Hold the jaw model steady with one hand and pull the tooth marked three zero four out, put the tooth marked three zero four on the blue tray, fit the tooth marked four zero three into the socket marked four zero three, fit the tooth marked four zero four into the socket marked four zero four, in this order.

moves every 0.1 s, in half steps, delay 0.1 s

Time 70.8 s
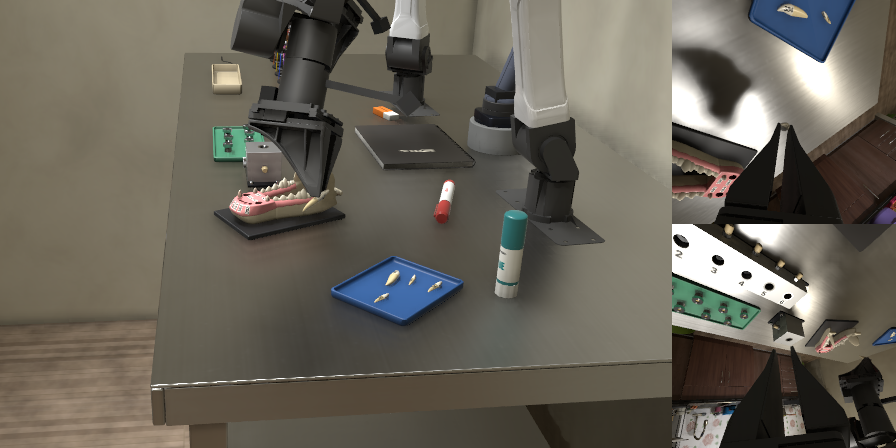C523 R501571568468579447583497444014 L496589477485588455456453424008

L475494529491532473500
L474494527491532473500
L472494527491532473500
L472492527493532473500
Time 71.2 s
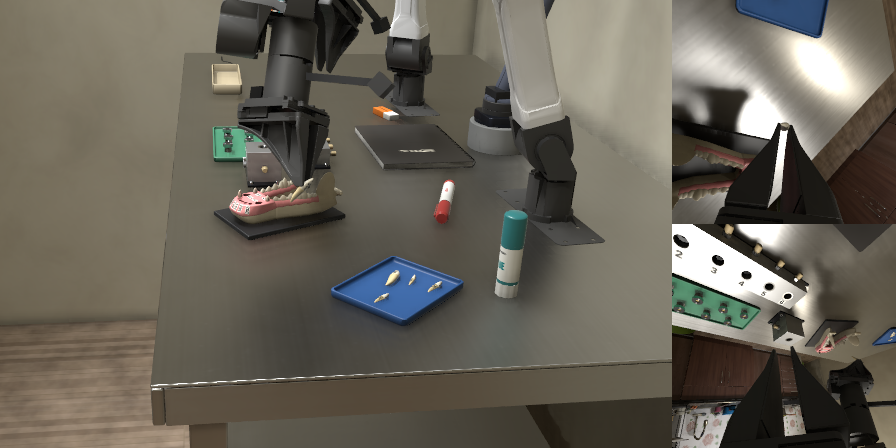C523 R501571568468579447583497444014 L492589483491588453433460437008

L472494527491532473500
L473496529491532473500
L471498530491532473500
L471496530491532473500
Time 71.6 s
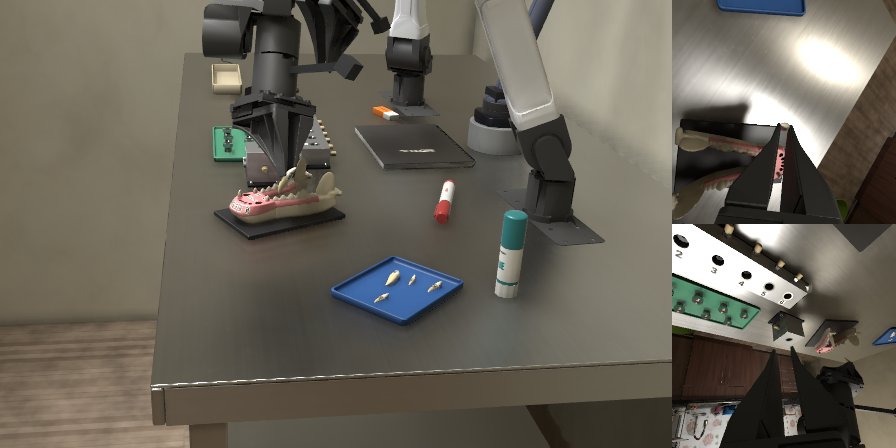C523 R501571568468579447583497444014 L487588489496587451416470455008

L471496530491532473500
L471496530491532473500
L471498530491532473500
L471498530491532473500
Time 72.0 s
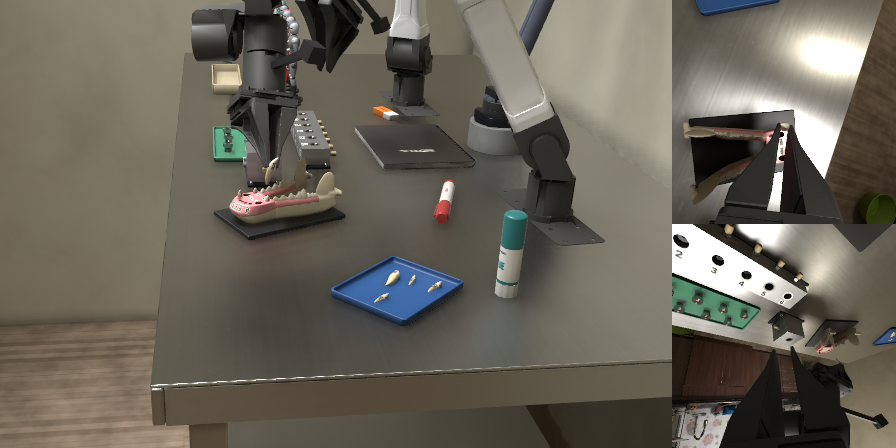C523 R501571568468579447583497444014 L482587494500585447405484475008

L471500530491532473500
L470500528491530475500
L474506525492526477500
L477512520493522481500
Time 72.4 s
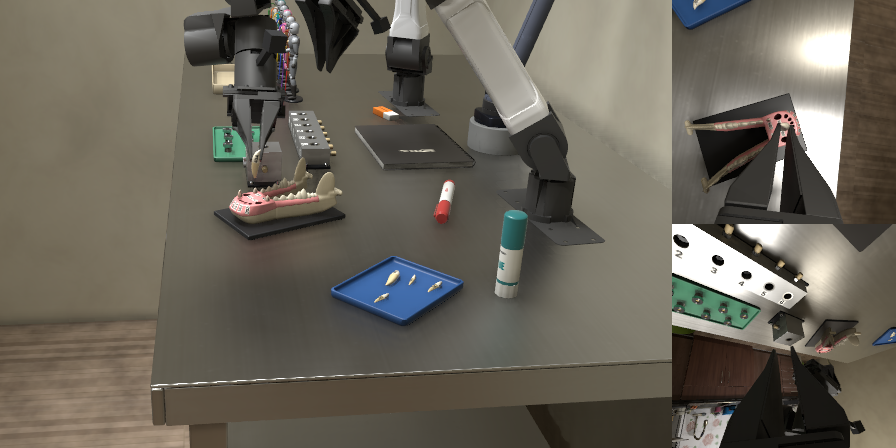C523 R501571568468579447583497444014 L477587500503582443400499494008

L484516515494516487500
L490518510
L492516503497504496500
L494512501
